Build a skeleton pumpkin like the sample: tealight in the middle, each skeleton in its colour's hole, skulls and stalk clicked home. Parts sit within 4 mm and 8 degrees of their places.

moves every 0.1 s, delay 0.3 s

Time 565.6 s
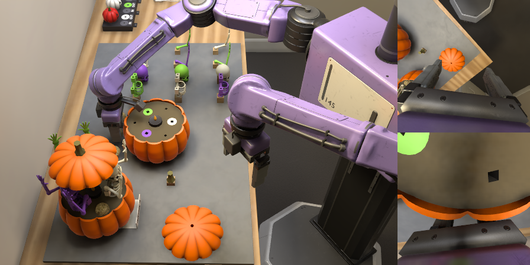C549 R433765477500600500499500400044e497682523 L521703400500600500555500417094e589639351

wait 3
R500495500
R500489500
R500474500e502495507
R500459500
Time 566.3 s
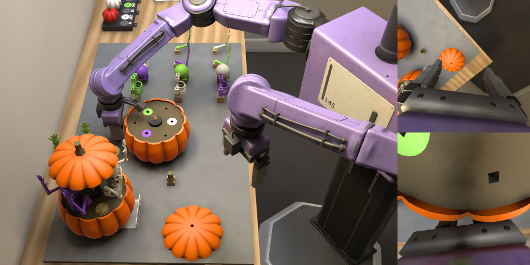C549 R433766477500600500499500400031e497682523 L521703400500600500555500417094e589639351

R500447500
R501440499
R503440499
R507444496
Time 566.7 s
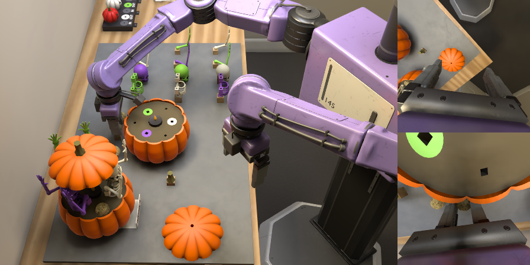C549 R433757477500600500499500400031e498681525 L521703400500600500555500417094e589639351

R522457489500498500500
R537472482500497499500e509496516
R546487479500496499500e510499517
R545497480e508502514
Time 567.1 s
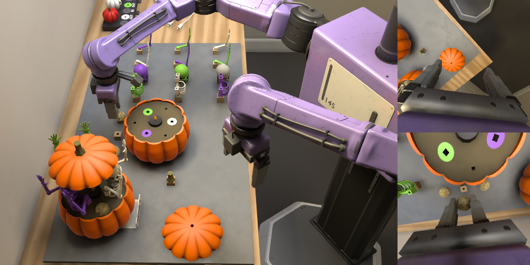C549 R434739477500600500499500400031e500675528 L521703400500600500555500417094e589639351

R532506485500497500500
R519511491
R508511496
R503507499500500499500
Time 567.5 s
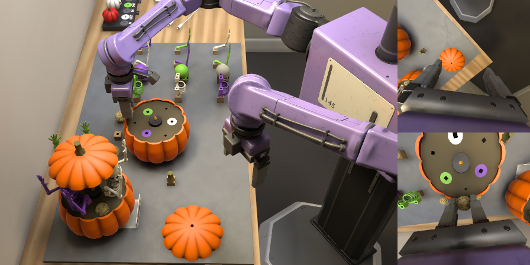C549 R447734471500600500503500400031e502674533 L521703400500600500555500417094e589639351

hold
hold
hold
R500500500
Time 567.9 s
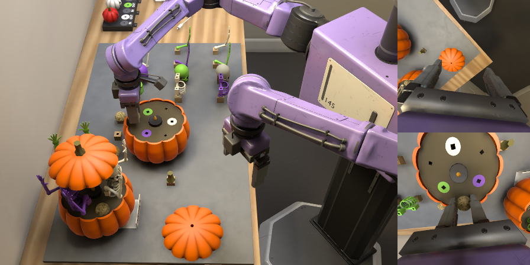C549 R450737469500600500504500400031e503675534 L521703400500600500555500417094e589639351

R500501500
R500502500
R500504500
R500506500
R500507500
R500507500
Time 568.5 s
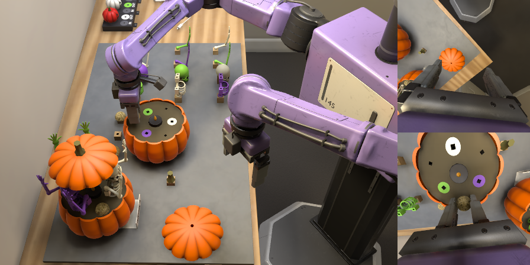C549 R450738469500600500504500400031e503675534 L521703400500600500555500417094e589639351

R500506500
R500506500
R500507500
R500507500
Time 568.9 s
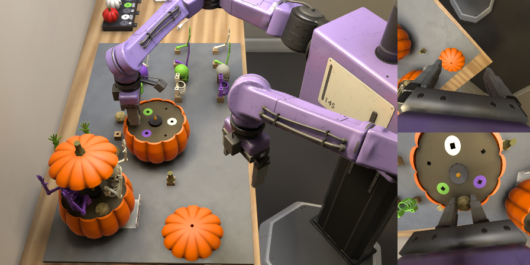C549 R450739469500600500504500400031e503675534 L521703400500600500555500417094e589639351

R500507500
R500507500
R500507500
R501506500
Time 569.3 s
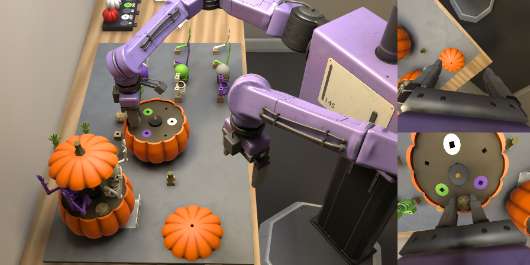C549 R450742469500600500504500400031e503676533 L521703400500600500555500417094e589639351

hold
R500500500
hold
hold
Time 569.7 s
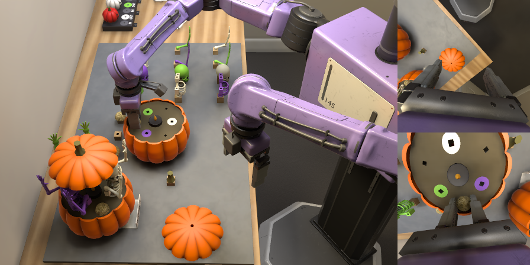C549 R450744469500600500504500400031e503676533 L521703400500600500555500417094e589639351

hold
hold
hold
R501500500500500500508
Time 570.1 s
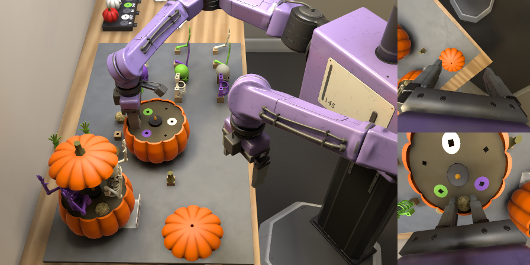C549 R450744469500600500504500400031e503676533 L521703400500600500555500417094e589639351

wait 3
R500498499
R500494499
R500488499
R500479500
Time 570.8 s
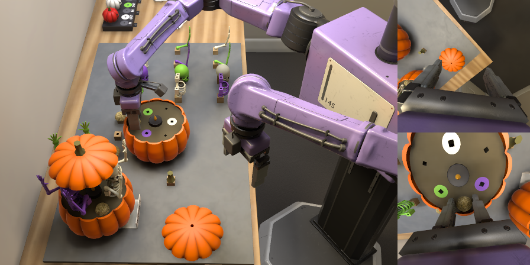C549 R450744470500600500504500400039e503676533 L521703400500600500555500417094e589639351

R498474499500500500506
R491478496
R481487490500501500500
R463496481500503500500
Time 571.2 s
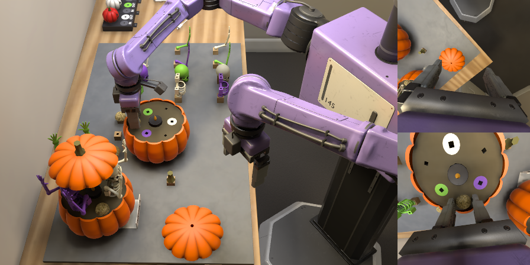C549 R450741469500600500504500400039e503675533 L521703400500600500555500417094e589639351

R451505475500504500500e477497450
R451517475e478505448
R461531480500503501500e483512456
R477542488e489517471
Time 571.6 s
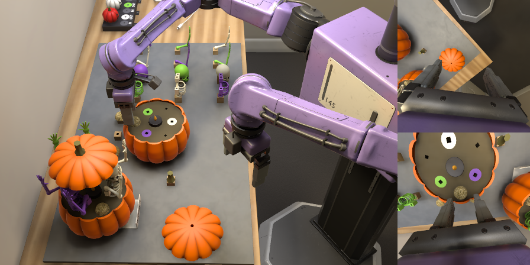C549 R445735467500600500503500400045e501673529 L521703400500600500555500417094e589639351

R489545495e494518484
R496537499
R499526500
R499514500
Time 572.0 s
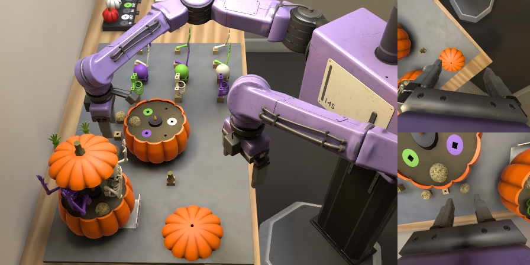C549 R432743460501600500499500400045e494675514 L521703399500600500555500417094e589639351

hold
hold
hold
hold
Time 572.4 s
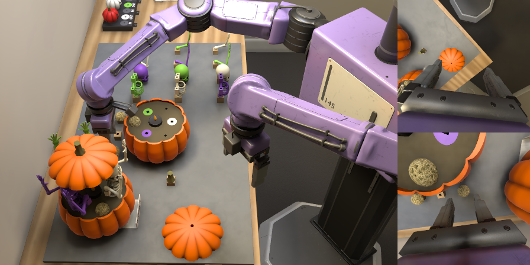C549 R431752460500600500499500400045e494679512 L521703400500600500555500417094e589639351

R500502500
R500506499
R501514500
R501522500
R501528500
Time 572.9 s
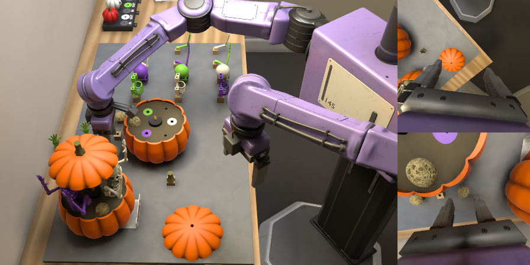C549 R431753460500600500499500400045e494679512 L521703400500600500555500417094e589639351

R500530500
R500524500
R500517501
hold
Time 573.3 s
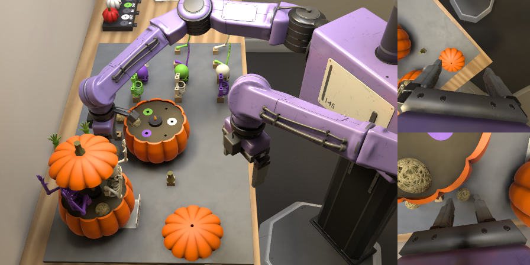C549 R431759460500600500499500400045e493681511 L521703400500600500555500417094e589639351

hold
R500501500
R500500499500500500483
hold
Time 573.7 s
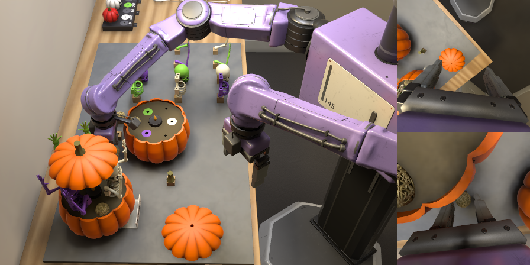C549 R431765460500600500499500400045e493683509 L521703400500600500555500417094e589639351

hold
hold
hold
hold
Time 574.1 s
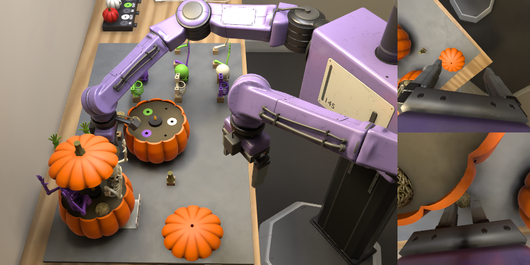C549 R431765460500600500499500400030e493683509 L521703400500600500555500417094e589639351

R500496500
R500491500
R500479500e500493507
R501466500e502489509
R501454500e503485511
R501447500
R501444501500499500500
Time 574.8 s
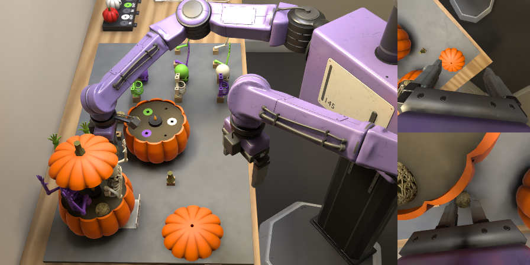C549 R431763460500600500499500400030e493682510 L521703400500600500555500417094e589639351

R504444502500497500500
R513448507500490500500
R525455514500480499500
R543468525500466499500e520497550
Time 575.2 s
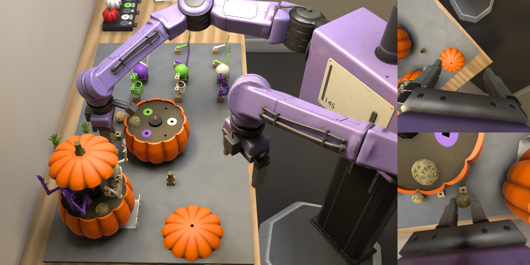C549 R431748460500600500499500400030e494677513 L521703400500600500555500417094e589639351

R558481534501454499500e529507563
R570492541501445500500
R574498543501441500500
R571507539500444499500
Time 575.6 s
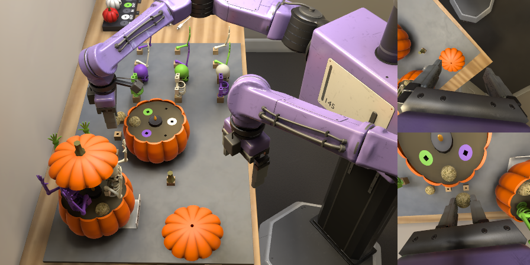C549 R437733463500600500516500401030e497672522 L521703400500600500555500417094e589639351

R562515534501452499500
R545518524501465499500
R528517515501477499500
R515512508
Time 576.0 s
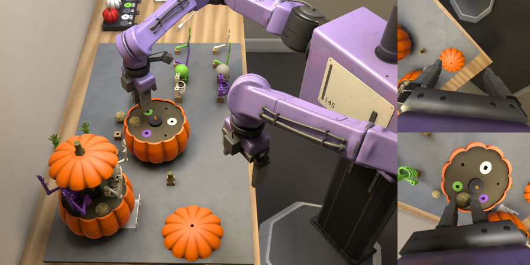C549 R458731476499600500568501427030e510677543 L521703400500600500555500417094e589639351

hold
hold
R501501500
hold
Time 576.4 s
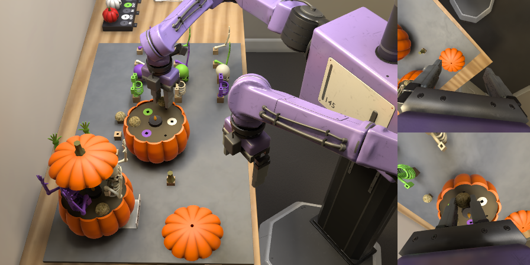C549 R470736482499600500588501452030e518681551 L521703400500600500555500417094e589639351

hold
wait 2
R500501499
R501503499
R501505500
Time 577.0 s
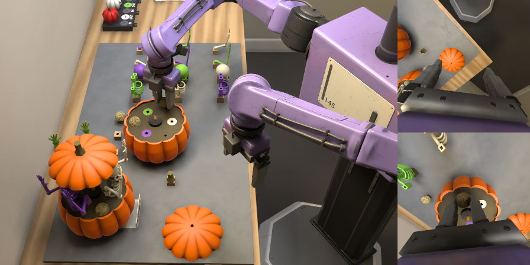C549 R470737482500600501588501453030e518681551 L521703400500600500555500417094e589639351

R500506500
R500507500
R500507500
R500507500
R500507500
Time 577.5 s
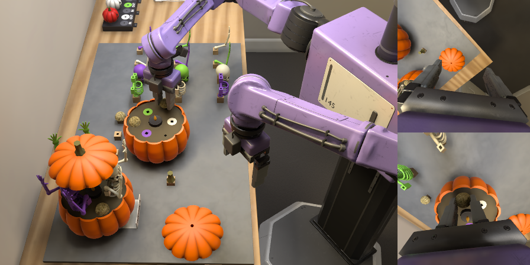C549 R470738482500600501588500453030e518681551 L521703400500600500555500417094e589639351

R500507500
R500507500
R500507500
R500507500
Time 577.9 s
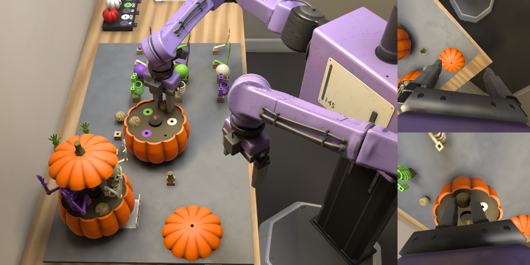C549 R470741482500600501588500453030e518681551 L521703400500600500555500417094e589639351

R501506500
hold
R500503500
R500500500
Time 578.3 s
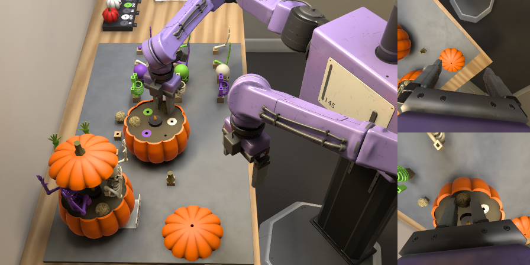C549 R470743482500600501588500453030e518682551 L521703400500600500555500417094e589639351

hold
hold
hold
hold
hold
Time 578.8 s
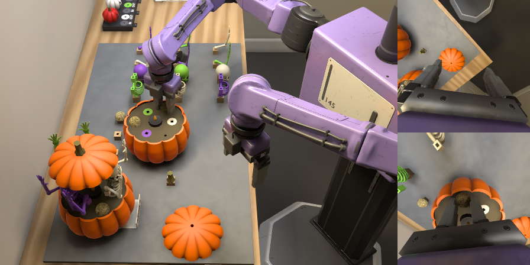C549 R470743482500600500588500453030e518682551 L521703400500600500555500417094e589639351

R500500500500500500509
hold
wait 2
R500497500
R501493500
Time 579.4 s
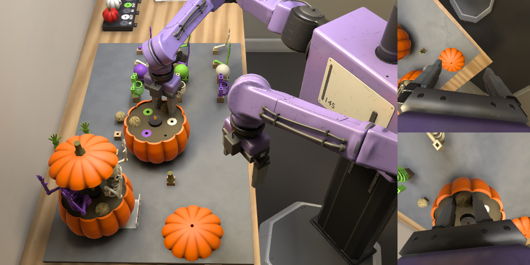C549 R470743482500600500588500453039e518682551 L521703400500600500555500417094e589639351

R500485500
R501478500
R498476500500499500500
R492481502500497500500
R479489507500492500506
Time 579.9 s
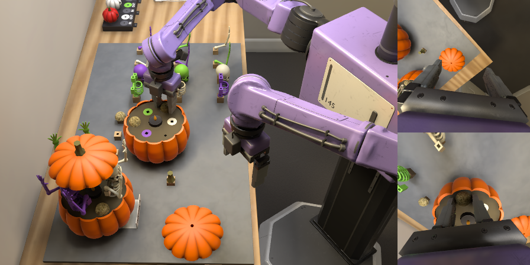C549 R470742482500600500588500453039e518682551 L521703400500600500555500417094e589639351

R459496514500485500500
R440500521500479500500
R423503527500473500500
R419510529500472500500
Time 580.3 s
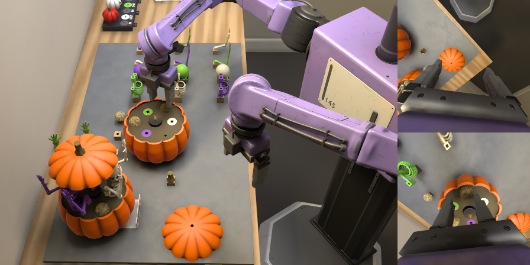C549 R468735483500600500590501456046e518681551 L521703400500600500555500417094e589639351

R425522527500473501500
R442534521500479501500
R462543514500486501500
R480542508
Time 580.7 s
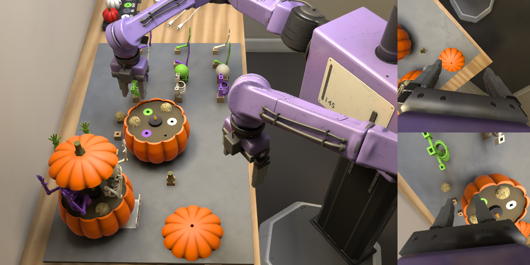C549 R445737491501600500599499483045e511678545 L521703400500600500555500417094e589639351

R491533504
R497522502
hold
hold
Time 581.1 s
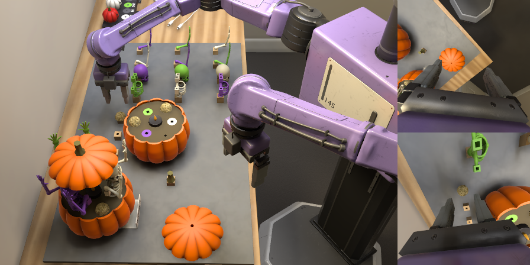C549 R432749495501600500600499498045e504678536 L521703400500600500555500417094e589639351

R500501500500499501500
hold
hold
hold
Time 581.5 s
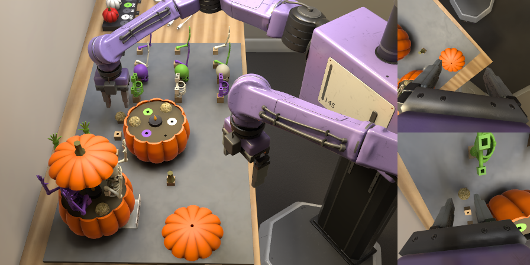C549 R432753496501600500600499499045e504679535 L521703400500600500555500417094e589639351

R501502499
R501506499
R501514500
R500522500e497508497
R500528500e496509495
